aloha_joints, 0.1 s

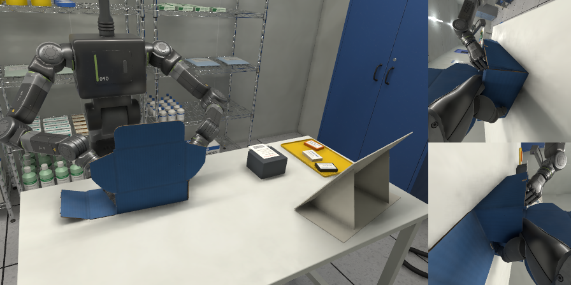R joints 35 33 -44 94 52 -43 -64, 554 -115 21, 69 -5 -73, 7 100 0, 0, tips 15 43 122, 21 57 126, 4 54 125, -13 52 121, -27 51 109. L joints 48 36 -56 82 93 -44 -93, 560 104 31, 59 -20 -78, 20 98 -10, 6, tips 14 -32 125, 21 -53 124, 4 -52 126, -13 -52 122, -29 -53 110. Torso joints 349. Base. Camera 1401 -261 658, -77 45 -45, 47 88 6
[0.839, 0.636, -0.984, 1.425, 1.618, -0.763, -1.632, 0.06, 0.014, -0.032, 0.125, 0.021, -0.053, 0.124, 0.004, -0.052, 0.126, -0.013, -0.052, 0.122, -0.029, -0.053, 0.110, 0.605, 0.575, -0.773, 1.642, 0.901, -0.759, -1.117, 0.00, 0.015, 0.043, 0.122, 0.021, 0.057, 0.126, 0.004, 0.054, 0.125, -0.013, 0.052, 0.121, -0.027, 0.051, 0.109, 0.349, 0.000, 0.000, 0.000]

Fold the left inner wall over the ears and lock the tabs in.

[0.835, 0.638, -0.976, 1.428, 1.626, -0.755, -1.645, 0.00, 0.014, -0.043, 0.122, 0.021, -0.052, 0.123, 0.004, -0.047, 0.123, -0.013, -0.050, 0.121, -0.028, -0.050, 0.109, 0.604, 0.565, -0.784, 1.592, 0.906, -0.737, -1.147, 0.00, 0.017, 0.051, 0.119, 0.021, 0.047, 0.122, 0.004, 0.049, 0.123, -0.012, 0.051, 0.121, -0.027, 0.051, 0.109, 0.348, 0.000, 0.000, 0.000]
